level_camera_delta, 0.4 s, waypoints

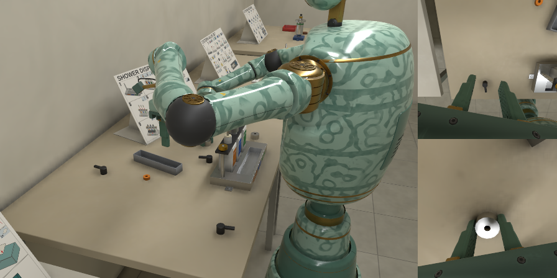R -9 717 1403, -1 100 -1, 74 1 67, 35. L -99 460 920, 0 100 0, 52 0 86, 39. Base. Camera 730, 0 45 89, 100 0 0

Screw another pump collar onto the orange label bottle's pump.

R497468479500487500490 L500500500 B500500500
